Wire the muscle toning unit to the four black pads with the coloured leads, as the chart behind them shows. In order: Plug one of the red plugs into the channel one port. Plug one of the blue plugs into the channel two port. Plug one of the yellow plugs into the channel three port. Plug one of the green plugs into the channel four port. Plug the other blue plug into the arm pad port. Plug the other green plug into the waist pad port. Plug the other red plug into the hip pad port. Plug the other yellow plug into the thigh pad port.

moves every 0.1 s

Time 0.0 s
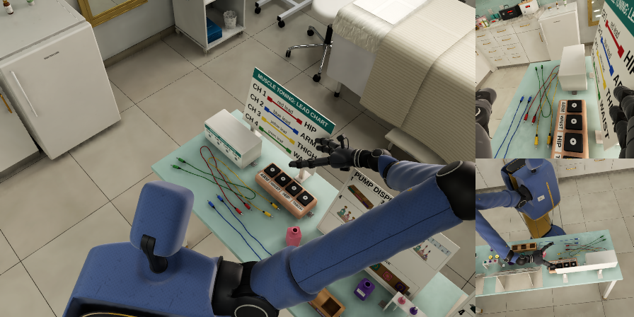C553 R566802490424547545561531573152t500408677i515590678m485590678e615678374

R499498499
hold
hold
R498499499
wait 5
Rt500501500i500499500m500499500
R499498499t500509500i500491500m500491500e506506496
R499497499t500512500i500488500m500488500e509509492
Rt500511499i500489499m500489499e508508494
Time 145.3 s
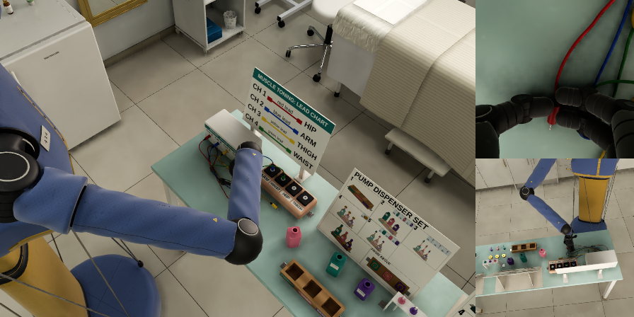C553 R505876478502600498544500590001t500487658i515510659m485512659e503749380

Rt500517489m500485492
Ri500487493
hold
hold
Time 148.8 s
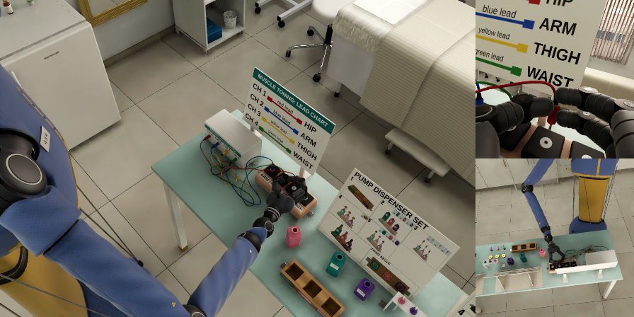C553 R559847494551505586585486450001t500487658i515510659m485512660e468787336

R499509500504501500500
hold
hold
hold
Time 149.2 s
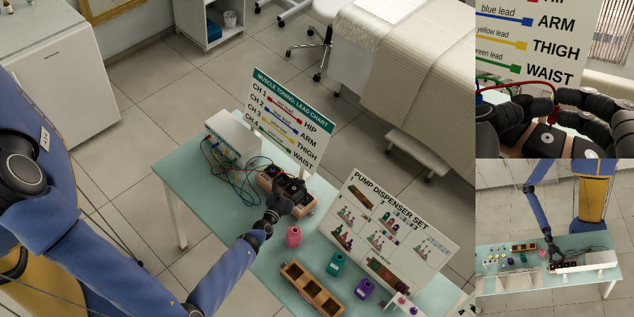C553 R559849494552503585585487449001t500487658i515510659m485512660e466790338

hold
hold
R498500501500501499500
R498503501
R498504501500500499500
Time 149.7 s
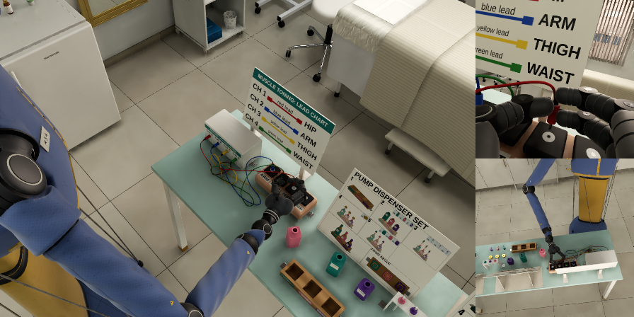C553 R559850494553503585584486448001t500487658i515510659m485512660e465791339

R499504501
R500504501500500499500
R500504500
R499503500
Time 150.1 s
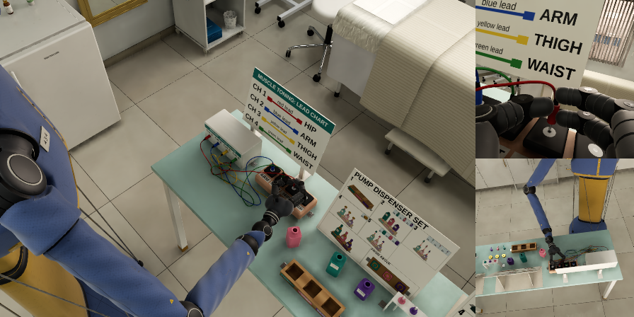C553 R559852494552502585584485448001t500487658i515510659m485512660e465793340

R498503501
R498502501
R498503501
R499503501
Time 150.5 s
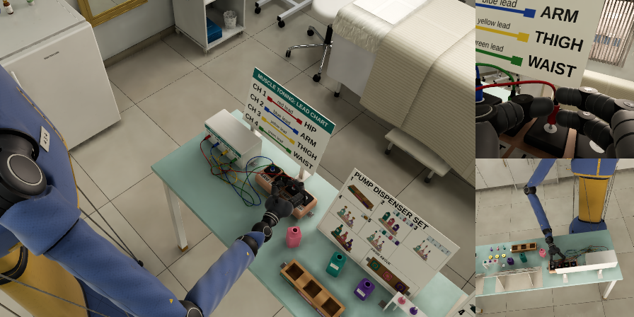C553 R559854494552502585584485448001t500488658i515510659m485512660e464793341

hold
hold
hold
hold
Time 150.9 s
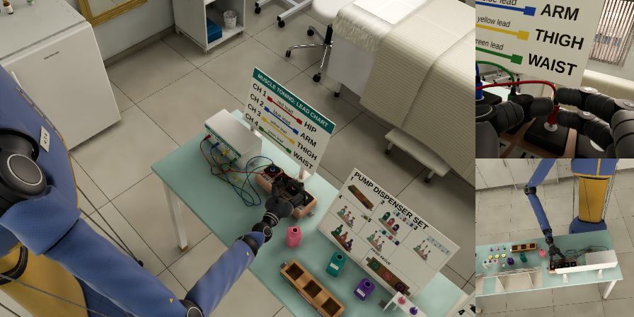C553 R559854494552502585584485449001t500487658i515510659m485512660e464794342

R498500500501500500500
R498500499
R498501500501500499500
R498502500
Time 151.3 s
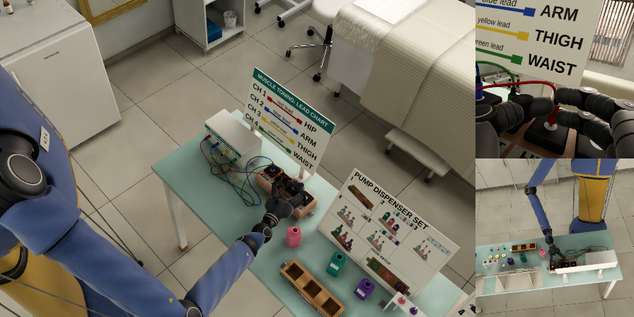C553 R559855494552501585584486448001t500487658i515510659m485512660e464794342

R498503500
R498504500e501500504
R498506500
R499507500
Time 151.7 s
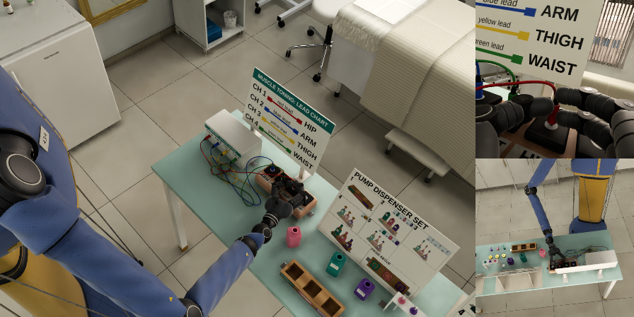C553 R559855494552500585584485448001t500488658i515510659m485512660e464794343

R498507500
R498508500
hold
hold
